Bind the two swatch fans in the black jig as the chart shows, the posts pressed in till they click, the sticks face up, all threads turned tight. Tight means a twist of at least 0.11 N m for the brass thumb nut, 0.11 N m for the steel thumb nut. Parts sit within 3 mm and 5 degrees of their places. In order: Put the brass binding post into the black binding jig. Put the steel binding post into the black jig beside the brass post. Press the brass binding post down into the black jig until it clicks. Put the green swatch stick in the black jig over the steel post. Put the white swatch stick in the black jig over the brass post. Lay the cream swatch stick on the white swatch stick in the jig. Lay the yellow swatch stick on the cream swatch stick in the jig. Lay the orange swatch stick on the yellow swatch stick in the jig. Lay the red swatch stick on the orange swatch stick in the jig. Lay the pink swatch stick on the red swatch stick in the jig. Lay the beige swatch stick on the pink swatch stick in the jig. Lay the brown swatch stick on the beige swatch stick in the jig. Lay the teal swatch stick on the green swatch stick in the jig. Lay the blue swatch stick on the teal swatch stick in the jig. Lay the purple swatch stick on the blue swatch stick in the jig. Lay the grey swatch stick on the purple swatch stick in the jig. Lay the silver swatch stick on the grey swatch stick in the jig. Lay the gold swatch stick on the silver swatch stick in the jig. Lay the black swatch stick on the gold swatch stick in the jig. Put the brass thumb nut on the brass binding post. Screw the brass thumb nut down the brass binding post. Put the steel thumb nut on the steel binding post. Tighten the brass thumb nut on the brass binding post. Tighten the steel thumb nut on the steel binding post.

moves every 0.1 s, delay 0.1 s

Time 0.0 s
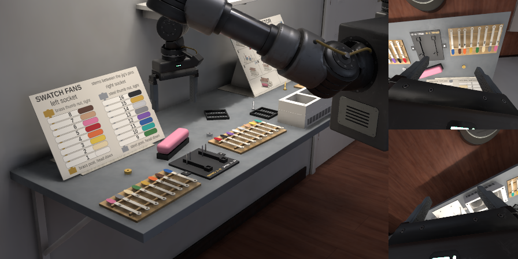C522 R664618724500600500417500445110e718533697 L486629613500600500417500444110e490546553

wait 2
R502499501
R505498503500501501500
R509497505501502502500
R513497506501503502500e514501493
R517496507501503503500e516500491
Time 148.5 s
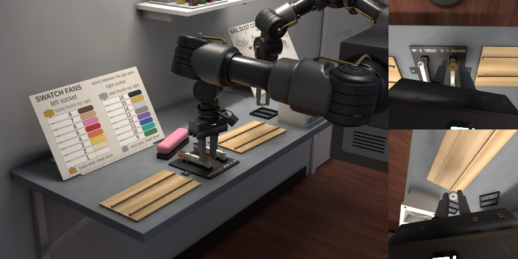C522 R558661708499598521400500494020e611562699 L509675625500600500426500432029e500585569

hold
hold
hold
L500500500500512500489
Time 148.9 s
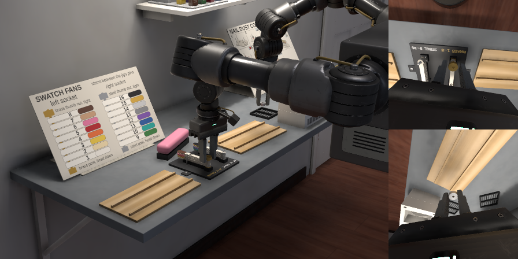C522 R558661708499598521400500494020e611562699 L509675625500600500427500432029e500585569

L500500500500525500500
L500499500500542500500
L500499500500553500500e504485503
L500500500499560500500
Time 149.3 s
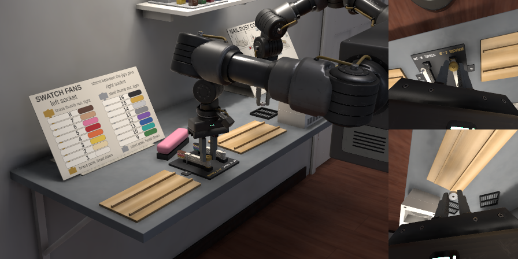C522 R558662708499598521400500494020e611562699 L509675625500600500403500474021e500582570

L500500500499562500500
L500500500500562500496
L499499499500562500500e505485504
L499500499500561501500
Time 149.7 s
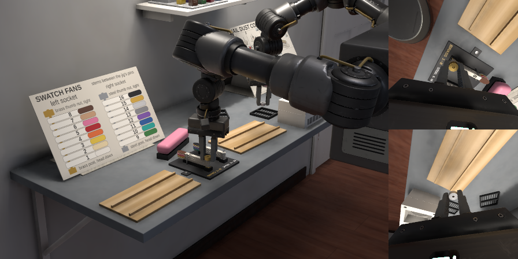C522 R558661708499598521400500494020e611562699 L510675625500600500416500554021e503576571

L499500500500562501500e508481505
L500500500500562500500e506489504
L500500500500562500500e503494502
L500500500500561500500e500499500
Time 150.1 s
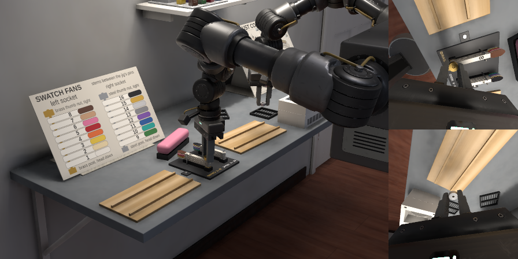C522 R558662708499598521400500494020e611562699 L509675625499600500473500596021e505572573

L500500500500562500500e500500500
L500500500500562500500
L500500500499562500500e500501500
L500499500500562500500e499503500
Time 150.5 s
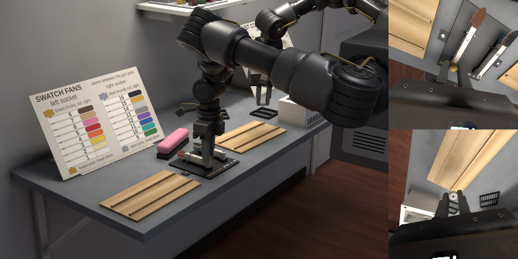C522 R558661708499598521400500494020e611562699 L509676625500600500561500579021e505571573

L499500500500562500500
L499500500500561500500e500499500
L500500499500562500500e501499501
L500500500500562500507e499501499
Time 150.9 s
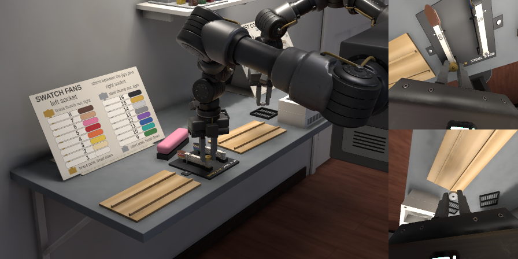C522 R558661707499598521400500494020e611562699 L509675625500600500600500508020e505571573

L499500500500562500500e499501499
L499500500500561500500e500500500
L499500500500562500500e500500500
L499500500500562501500e500503501
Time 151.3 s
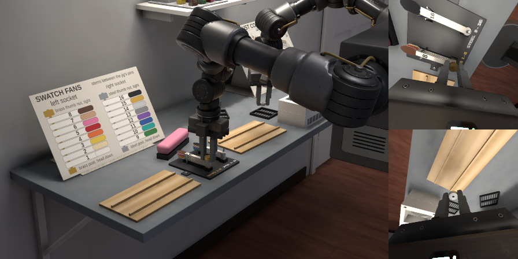C522 R558661708499598521400500494020e611562699 L510676625500600500573500431020e505571573

L499500500500562501500
L500500500500562500500
L500500500500556500510
L500500500500527500509
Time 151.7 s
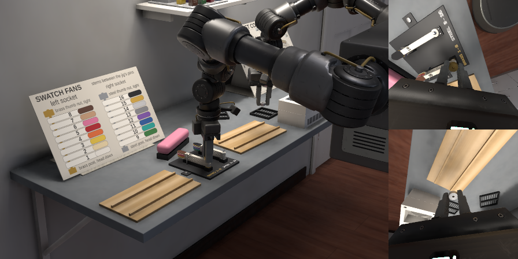C522 R558661708499598521400500494020e611562699 L509676625500600500501500400020e506569574

L500500500500493500500
L500500500500464500500
L500500499500449500500
L501500500500442500500
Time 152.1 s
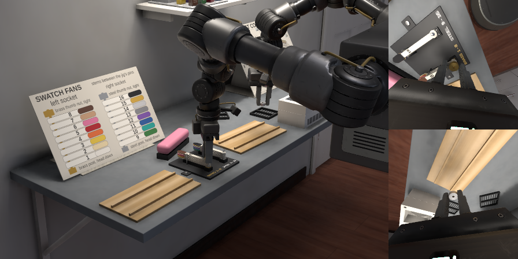C522 R558662708499598521400500494020e611562699 L509676625500600500522500403029e506570574

L500499500500441500500
L500500500500441500500
L500500500500441500500
L500500500500441500500
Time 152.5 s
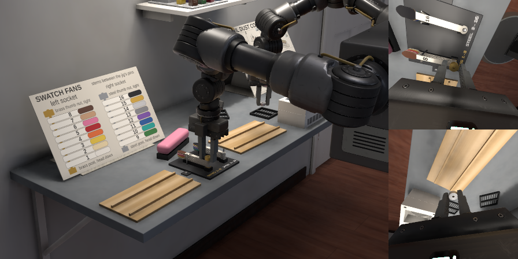C522 R558661708499598521400500494020e611562699 L509675625500600500585500448029e503575572

L500500500500441500500
L500500500500441500500
L500500499500441500500e497509497
L500500499500442501500e499502499
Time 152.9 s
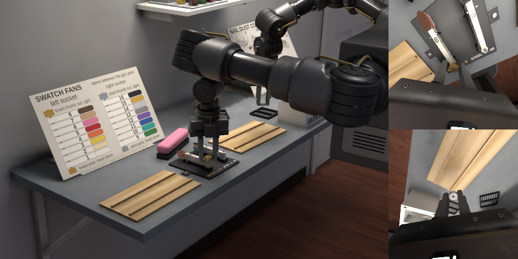C522 R558662708499598521400500494020e611562699 L509675625500600500594500533029e500582570

L501500499500441501500
L501500500500441500500e500499500
L500500500500440500500e501497501
L499499501500441500500e501496501
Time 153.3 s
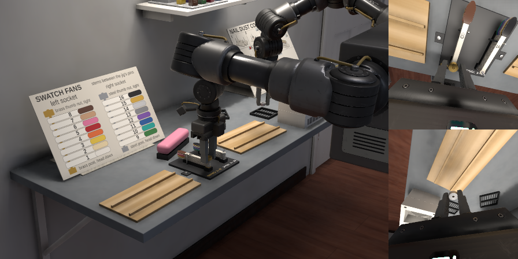C522 R558662708499598521400500494020e611562699 L509676625500600500542500591029e500582570

L500500500500441500500e500500500
L500500500500441500500e498503499
L500500499500441500500e500502500
L500500500500441500500e500500500
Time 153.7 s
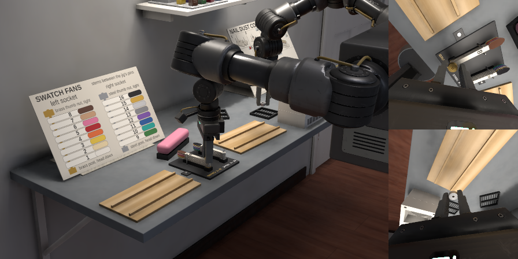C522 R558661708499598521400500494020e611562699 L509675625500600500474500597029e500583570

L500501499500441500500e500498500
L500499500500441500500
L500500500500441500500e500498500
L500501500500441500500e501500501
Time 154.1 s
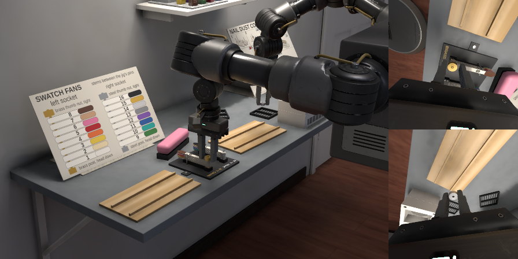C522 R558661708499598521400500494020e611561699 L509675625500600500413500549029e500583570

L500499500500441501500e501496501
L501499500500441500500e500501500
L500500499500445500500e500499500
L500500499500464500500
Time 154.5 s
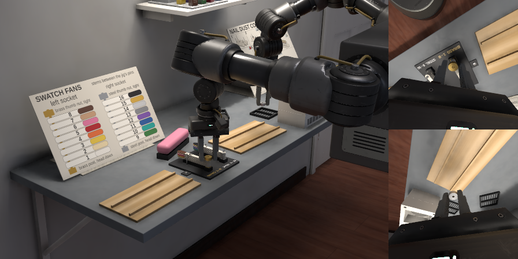C522 R558662708499598521400500494020e611562699 L509675625500600500404499473029e501582570

L500500500500484500500
hold
hold
L500499500500500500500
hold
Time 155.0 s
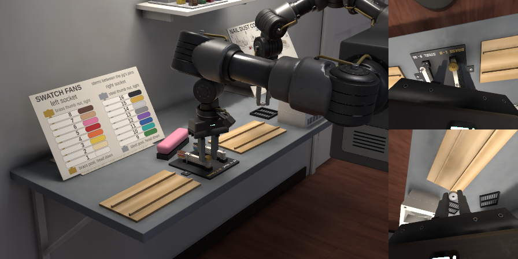C522 R558662708499598521400500494020e611562699 L509676625500600500412500452029e501583570

hold
L500500499500512500471
L500500500500525500500
L500500500500541500500e503487502
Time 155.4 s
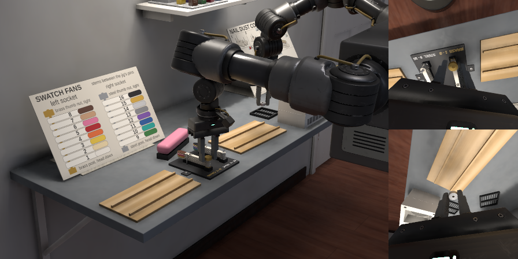C522 R558662708499598521400500494020e611562699 L509675625500600500408499460023e501582570

L500500500500551500500
L500500500500558500500
L500500499500559500500
L500500499500559500500e507484505
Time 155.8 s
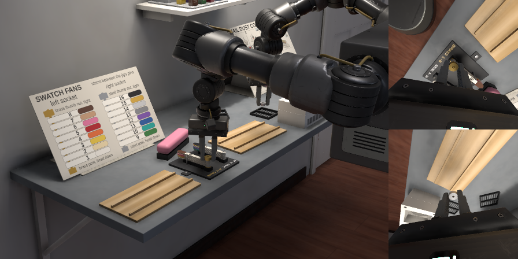C522 R558661708499598521400500494020e611562699 L510675625500600500404500527021e502578571

L499500499500559500500
L499500500500559501500
L499500500500559501500e504494503
L499500500500559501500e502498502
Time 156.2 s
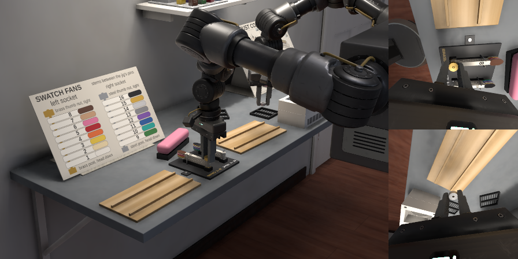C522 R558661708499598521400500494020e611562699 L510675625500600500452500588021e504572573

L499500500499559500500e500500500
L499500500499559500500e500500500
L499500500500559500500e499501499
L499500500500559500500e500500500
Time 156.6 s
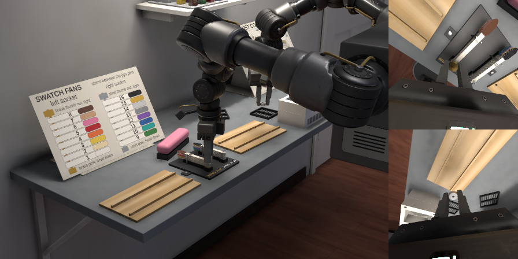C522 R558661708499598521400500494020e611562699 L510676625500600500538500593021e505572573

L498500500500559500500e500500500
L498500500500559500500e501499501
L498500501500557500500e500500500
L499500501500544501500
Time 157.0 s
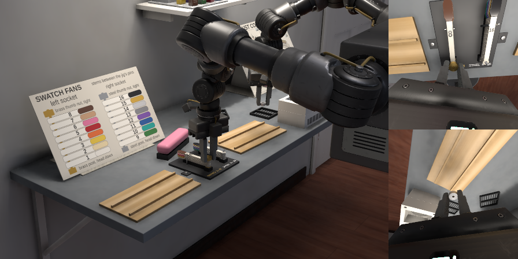C522 R558661708499598521400500494020e611562699 L510676625500600500588500547021e505571573

R500500500 L499500501500531501500
L499500501500522501500e499501499
L499500501500520500500
L499500500500519500500
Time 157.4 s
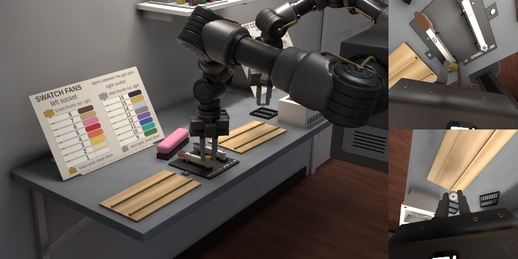C522 R558661708499598521400500494020e611562699 L510676625499600499600501506021e505571574

L499500500501520500500
L499500500500520500500e500500500
L499500500500520500500
L499500500500519500500e498504499
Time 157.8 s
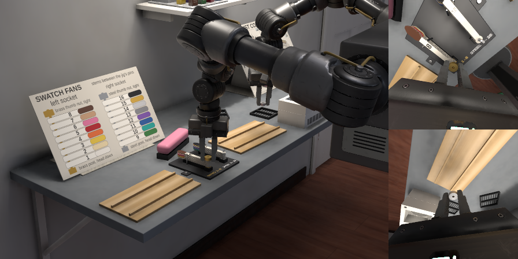C522 R558661708499598521400500494020e611562699 L510676625500600500598500480021e505571573

L499500500500519501500
L499500500500519501500
L499500500500522500500e499501499
L499500500500534500500
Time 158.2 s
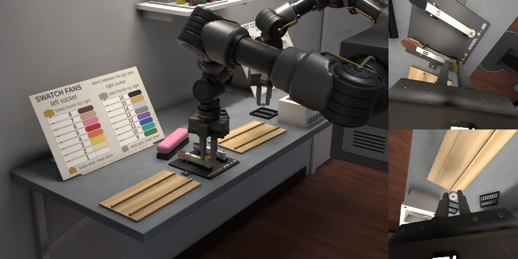C522 R558661708499598521400500494020e611562699 L510676625500600500589500455020e505571574

L500500500500494500500e501499501
hold
hold
hold
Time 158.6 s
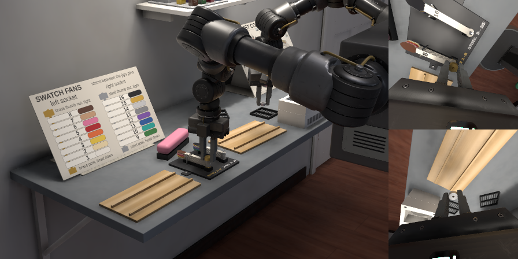C522 R558661708499598521400500494020e611562699 L510676625500600499590500456020e505571574

hold
L499500500500508500500e498502498
L499500500500515500500e497505498
L499500500500519500500
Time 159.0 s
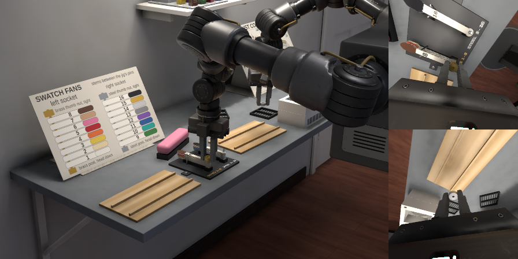C522 R558661708499598521400500494020e611562699 L510676625500600499585500448020e505572573

L499500500500520500500
L499500500500520500500
L499500500500521500500e500498499
L499500500500521500500e498502498
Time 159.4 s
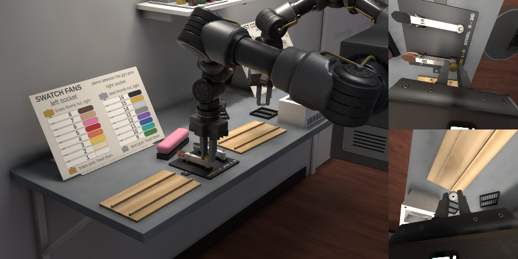C522 R558661708499598521400500494020e611562699 L510676625500600499572500430020e505571573

L499500500500521500500
L499500500500520501500
L499500500500519501500
L499500500500513500500
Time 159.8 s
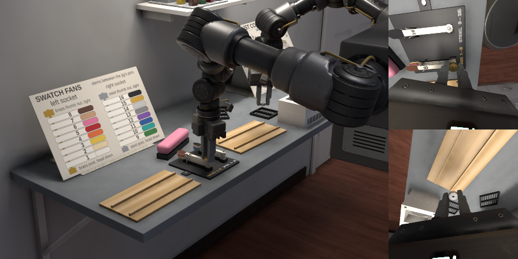C522 R558661708499598521400500494020e611562699 L510676625500600499551500414020e505571573

L499500500500507500500
hold
hold
hold
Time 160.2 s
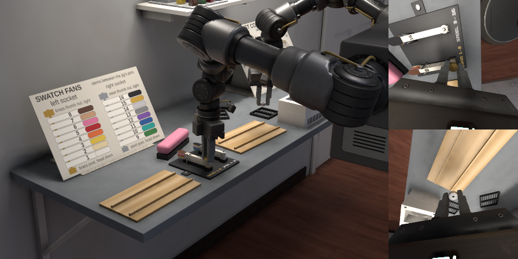C522 R558661708499598521400500494020e611562699 L510676625500600500544500410020e505571574

L499501500500497500500
L500503500500495500500
L500505500500495500500
L500507500
L500509500
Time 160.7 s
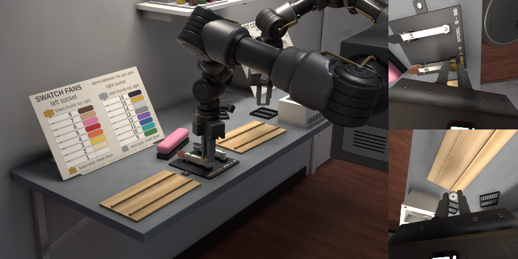C522 R558661707499598521400500494020e611562699 L510676625500600500548500412020e505571574

L499511500
hold
hold
hold
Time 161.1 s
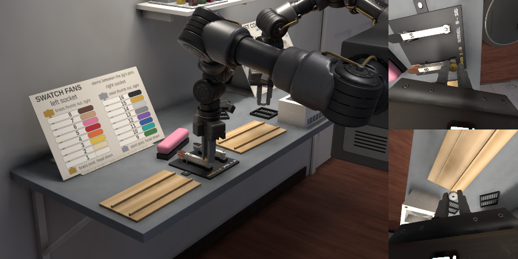C522 R558661707498598521400500494020e611562699 L510676625499600500548500412020e505572574

L499506500
L500502500500500500512
L500501500
hold
hold
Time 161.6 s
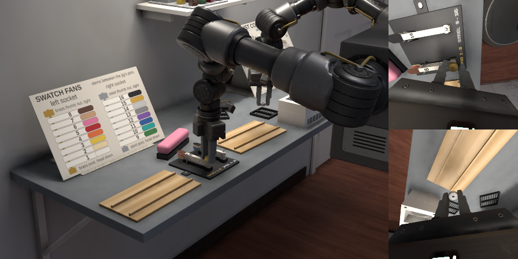C522 R558662708499598521400500494020e611562699 L510676625499600500548500412031e505571573

R499500499 L500499500
R496501493500498500500 L500492499
R491502485500496500500 L498483497
R483503471500493500500 L489474485
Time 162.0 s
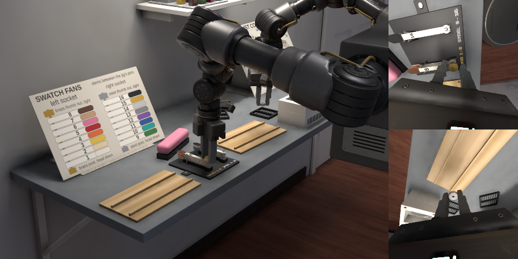C522 R557662707499598521400500494020e610562699 L510675625499600500548500412032e505571573

R475505459500490500500 L480470472500500500528
R470506452500487500500 L471474460
R469506450500487500500 L467481454e475486454
R470507450500487500500 L464489451e473496450
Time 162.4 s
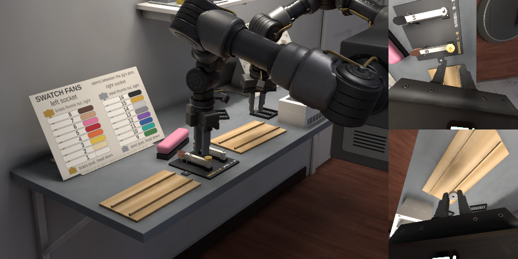C522 R549663693496598520402500481020e601563694 L503665616499600500548501412034e500562563

R470507450500488500500 L464493452e475500449
R469507450500487500500 L464496451e476506448
R469506450500487500500 L464498450
R470506450500487501500 L463500449
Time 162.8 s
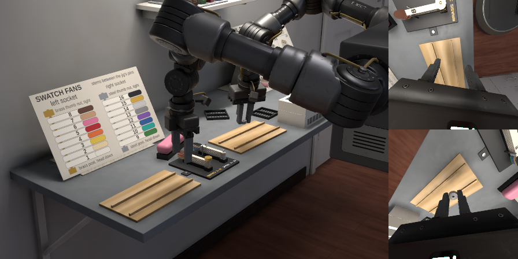C522 R537666673493598519406500465020e587564683 L489661597499600500548501412060e490561543

R470506450500487501500 L463501451e488506453
R471507451500487500500 L464500452e489511453
R472506454500488500500 L467500455e493507458
R478505463500491500500 L473500462e496504467
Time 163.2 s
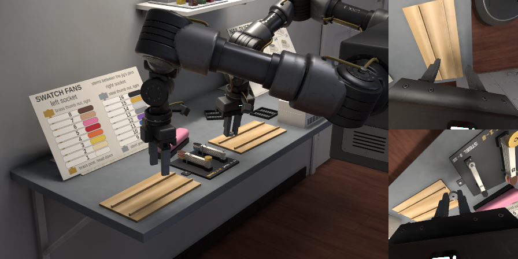C522 R524669651489598518415500447020e573568667 L474661575500600500548500412060e484564519

R485504475500494501500 L482500474e499500480
R493502489 L491499488e500499491
Le500500498
hold
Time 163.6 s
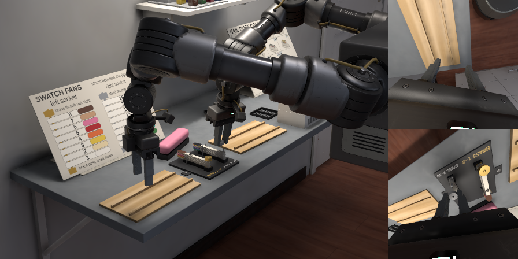C522 R519670642488598517419500441020e570569661 L467661566500600500548500412060e484564514

hold
R500500499
hold
hold
